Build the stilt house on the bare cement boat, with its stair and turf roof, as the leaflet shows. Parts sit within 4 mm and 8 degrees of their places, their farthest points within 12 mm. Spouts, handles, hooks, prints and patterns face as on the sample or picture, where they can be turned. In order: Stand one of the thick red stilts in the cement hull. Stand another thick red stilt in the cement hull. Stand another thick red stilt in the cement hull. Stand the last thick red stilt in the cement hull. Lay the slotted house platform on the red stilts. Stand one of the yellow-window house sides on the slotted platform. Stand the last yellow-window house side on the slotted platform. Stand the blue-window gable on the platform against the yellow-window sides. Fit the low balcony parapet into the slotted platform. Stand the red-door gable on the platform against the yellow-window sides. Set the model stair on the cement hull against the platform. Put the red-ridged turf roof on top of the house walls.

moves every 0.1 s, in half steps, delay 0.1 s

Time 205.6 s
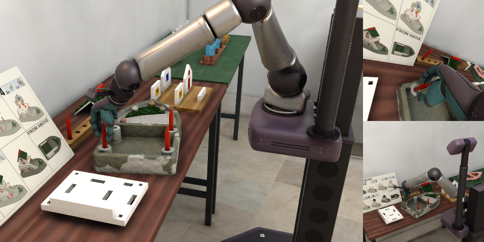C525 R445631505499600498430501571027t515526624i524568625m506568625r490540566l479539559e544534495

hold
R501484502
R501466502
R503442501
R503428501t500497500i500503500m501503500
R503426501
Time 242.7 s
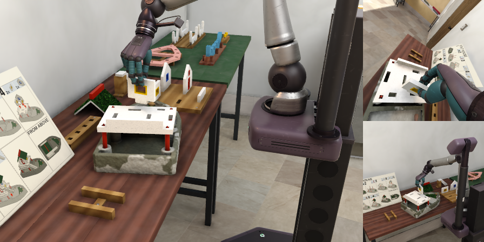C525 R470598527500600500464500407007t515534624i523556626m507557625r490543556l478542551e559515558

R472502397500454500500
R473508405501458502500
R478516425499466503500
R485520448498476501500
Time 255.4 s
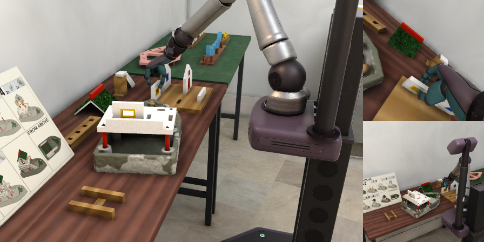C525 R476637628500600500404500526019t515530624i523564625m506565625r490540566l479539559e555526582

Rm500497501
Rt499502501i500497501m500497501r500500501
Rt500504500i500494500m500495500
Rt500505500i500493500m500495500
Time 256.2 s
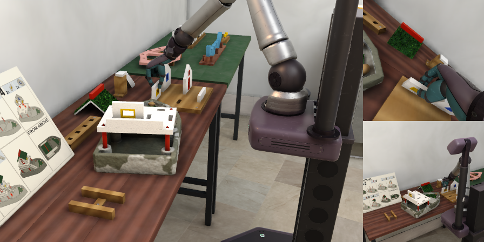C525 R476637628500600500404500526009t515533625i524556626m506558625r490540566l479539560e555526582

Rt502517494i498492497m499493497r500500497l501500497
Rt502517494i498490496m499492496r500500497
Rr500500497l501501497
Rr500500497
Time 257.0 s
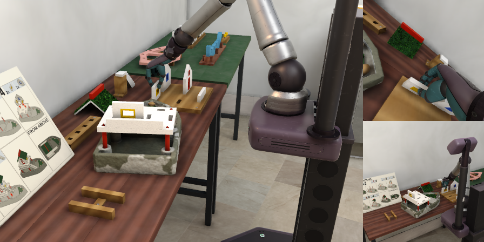C525 R476637628500600500404500526007t515535624i524556626m506557625r490541559l479540554e555526582

R502484499
R501468497
R500448494500504500500r499501499l500501499
R500432485500506500500
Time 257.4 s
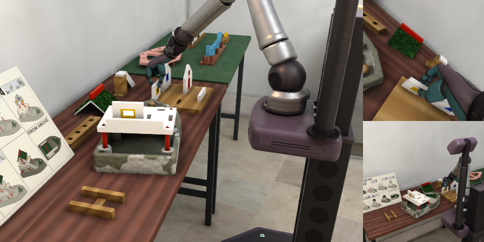C525 R476634628500600500404500526007t515535624i524556626m506557625r490541557l478541552e555525580

R498424468500514500500
R497420449500520500500r500501499l500500499
R492422426500530500500
R491428409500536500500
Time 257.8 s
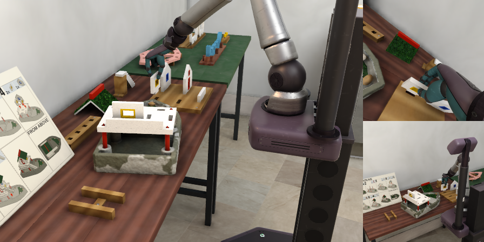C525 R475623623500600500406500534007t515535624i524556626m506557625r490542556l478542551e556519567

R490438396500542500500
R490446390500544500500e517474381
R489454388498546501500e523480396
R487460389499546503500e527486412
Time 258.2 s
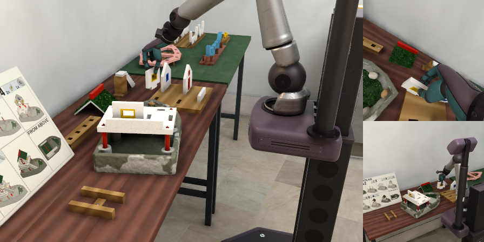C525 R474614606501600500416501554007t515535624i524556626m506557625r490543556l478542551e558514547

R487466387501548502500e524490419
R486468385501548502500e519494425
R487470382501550502500
R486470380501550502500
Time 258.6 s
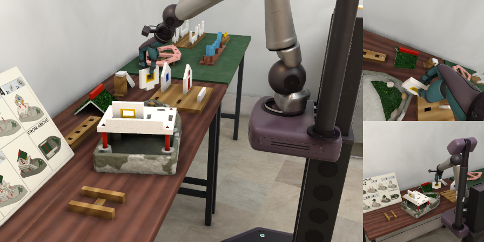C525 R472608588500600500432500573007t515535624i524556626m506557625r490543556l478542551e562512535

R487474378501552502500
R487476378500552500500
R487476378500552500500
R487478378500550500500
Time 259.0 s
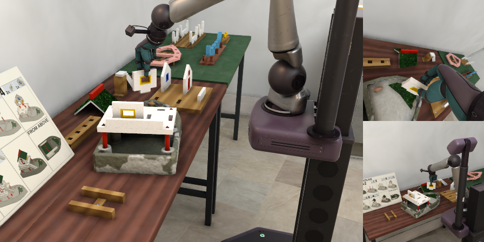C525 R469604569500600500455500589007t515535624i524556626m506557625r490543556l478542551e561513526

R489480382500548500500
R489484388500546500500
R493486402500540500500
R493490414500534500500
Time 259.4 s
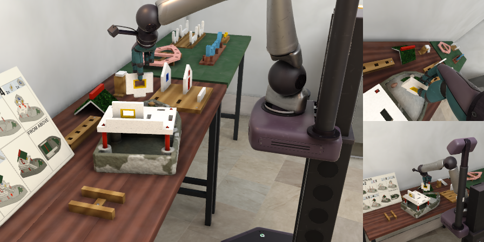C525 R467601551499600500480499598007t515535624i524556626m506557625r490543556l478542551e557517518

R496492426498530501500
R496494431497528499500
R495498439497526499500
R495504446500522500500
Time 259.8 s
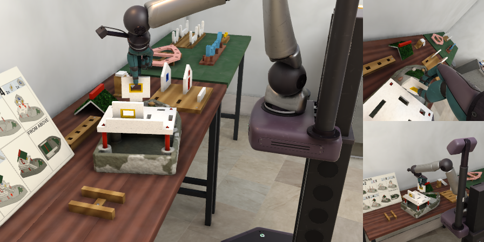C525 R466600539499600500496500600007t515535624i524556626m506557625r490543556l478542551e553520512

R498506462500516500500
R500504478
hold
hold
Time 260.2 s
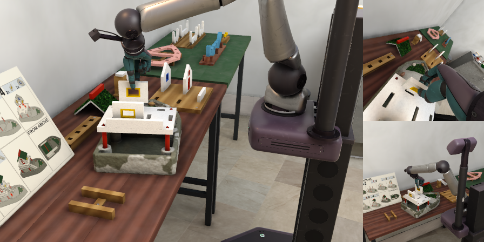C525 R465601532500600500505500600007t515535624i524556626m506557625r490543556l478542551e551522509

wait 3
R503498503
R504498505
hold
hold
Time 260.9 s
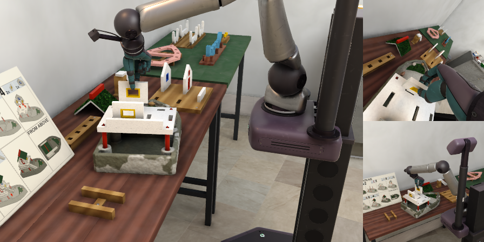C525 R465601533500600500505500600007t515535624i524556626m506557625r490543556l478542551e551522509

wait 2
R503502501500502500500
R501506504499504498500t503517494
R501510504499508498500
R501512504499508498500
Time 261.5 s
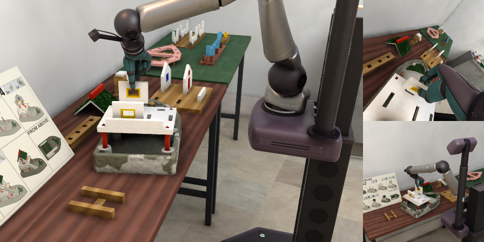C525 R465602533500600500506500600007t515535624i524556626m506557625r490543556l478542551e550523509

R503512501499506498500
R503510501499504498500
R503510501
R503512501
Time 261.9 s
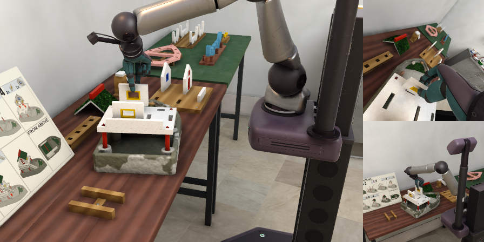C525 R465604533501600500510500600007t515535624i524556626m506557625r490543556l478542551e548524508

R503512501
R503512501
R503512501
R503514501
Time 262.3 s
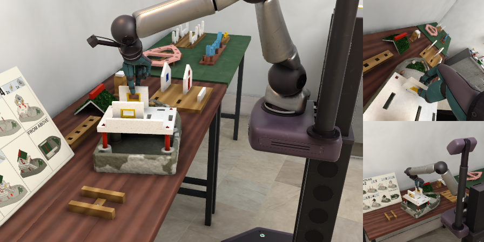C525 R465606533502600500510500599007t515535624i524556626m506557625r490543556l478542551e548524508

R503516501
R503518501
R503520501
R503520501
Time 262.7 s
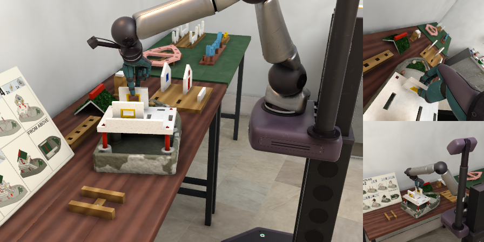C525 R465607533501600500510500599007t515535624i524556626m506557625r490543556l478542551e547524508

R503518501
hold
hold
hold
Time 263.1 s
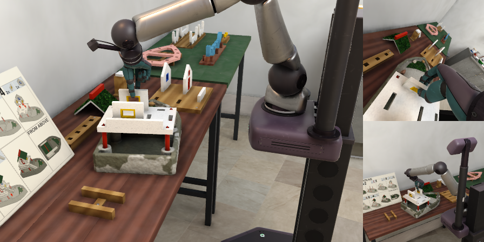C525 R465608533501600500510500599007t515535624i524556626m506557625r490543556l478542551e547525507

R503504501
R503498501
R503496501
Rt502513496i498493498m500495498
Rt501504499i499497499m500498499
Rt500499500i500501500m500501500
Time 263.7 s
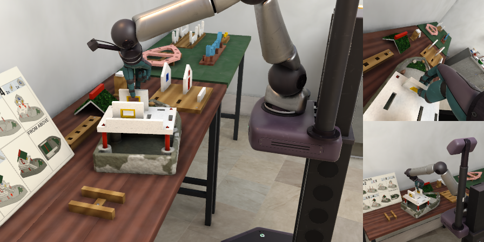C525 R465608533502600500510500599008t515534625i524557626m506558625r490543556l478542551e547525508

Rt500497500i500503500m500503500
Rt500495500i500505500m500505500
Rt500490499i500512499m500510499r500500503l501498504
Rt500493500i500509500m500508500r500499504l500499503
Rt500497500i500506500r500498507l501498506
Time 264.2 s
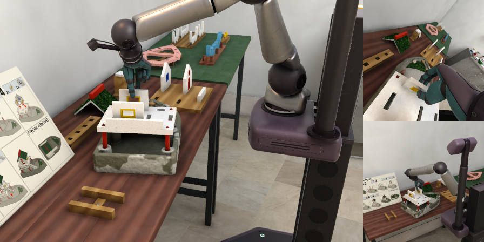C525 R465608533502600500510500599024t515527624i524566625m506566625r490542558l478540553e547525508

Ri500501500r500499504l500500503
Rr500501504l500500503
Rr500500502l500500502
Rr500500502
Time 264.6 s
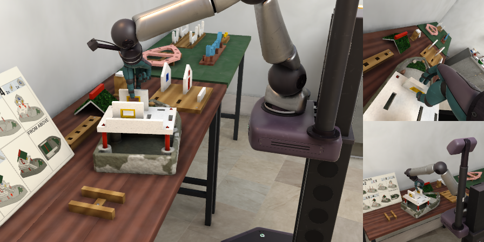C525 R465608533502600500510500599028t515525624i524568626m507568625r490542563l478540557e547525508

Rl501500501
Rr500499501l501500501
Rr500499501
Rr500499501
hold
R503496501
R503482501
R503464501t500497500i500503500m500503500
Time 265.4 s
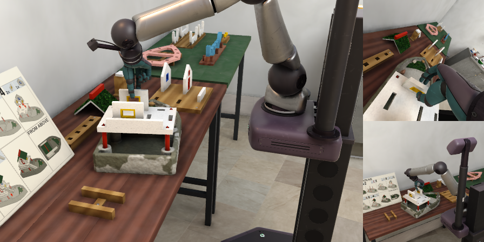C525 R465607533502600500510500599028t515525624i524568626m507568625r490540566l479539559e547524508

R504452505
R505448513500496500500
R507456534500490500500
R511468558500482500500
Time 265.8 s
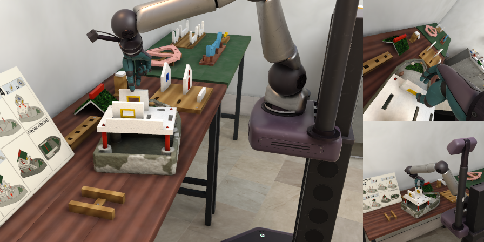C525 R465600535502600500508500600034t515523624i524571626m507571625r490540566l479539559e550522510

R517482590501474502500
R521490617501464502500
R525500637501458502500
R527506647500454500500
